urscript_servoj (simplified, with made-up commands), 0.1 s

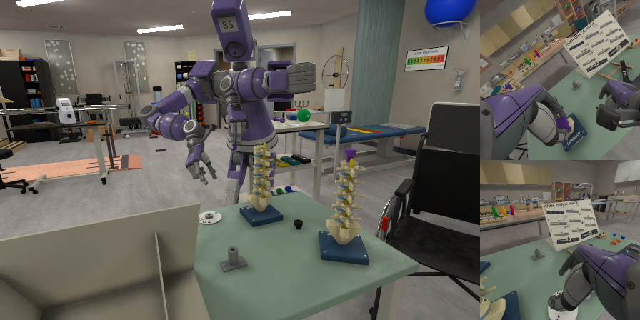R joints 76 40 -85 117 18 -55 109, 468 18 152, 5 57 -82, 100 -9 0, 28, tips 15 17 125, 15 76 125, 6 43 74, -10 40 66. L joints 113 28 -95 138 65 -115 140, 364 79 273, 1 -1 -100, -83 -56 0, 20, tips 15 -29 124, 24 -63 126, 6 -64 125, -10 -43 56. Torso joints 473. Base. Camera 1248 425 473, -90 -33 -28, -34 94 -2
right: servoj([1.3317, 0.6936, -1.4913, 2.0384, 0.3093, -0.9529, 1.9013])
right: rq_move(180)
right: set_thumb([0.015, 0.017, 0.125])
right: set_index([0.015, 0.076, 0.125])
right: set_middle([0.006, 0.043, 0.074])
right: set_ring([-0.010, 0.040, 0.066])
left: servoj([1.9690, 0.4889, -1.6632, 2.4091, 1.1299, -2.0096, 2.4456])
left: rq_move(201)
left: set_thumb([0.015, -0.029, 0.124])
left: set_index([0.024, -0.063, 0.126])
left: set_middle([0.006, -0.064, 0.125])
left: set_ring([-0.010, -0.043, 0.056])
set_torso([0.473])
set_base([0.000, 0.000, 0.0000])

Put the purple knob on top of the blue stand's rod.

right: servoj([1.3333, 0.6944, -1.4905, 2.0410, 0.3100, -0.9547, 1.9014])
right: rq_move(179)
right: set_thumb([0.015, 0.016, 0.125])
right: set_ring([-0.010, 0.041, 0.066])
left: servoj([2.1365, 0.4372, -1.6518, 2.3311, 1.3800, -2.0124, 2.5987])
left: rq_move(240)
left: set_thumb([0.016, -0.041, 0.121])
left: set_index([0.023, -0.057, 0.124])
left: set_middle([0.006, -0.059, 0.123])
set_base([0.000, 0.000, 0.0001])
